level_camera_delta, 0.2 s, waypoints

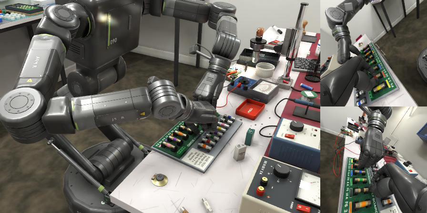R 115 490 662, 12 96 24, 88 -22 41, 0, tips 15 37 123, 16 59 125, 6 44 74, -10 40 66, -21 39 60. L 129 490 745, 0 100 0, 57 0 82, 0, tips 15 -36 124, 16 -55 125, 7 -44 66, -10 -41 59, -21 -40 53. Base. Camera 516, 0 53 85, 100 1 0

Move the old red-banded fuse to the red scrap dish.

R497510501500500501517t499484503i500500500m500500500r500500499l500500499 L500498500500500500500t503473488i505525487m500500497r500499499l500499498 B500500500
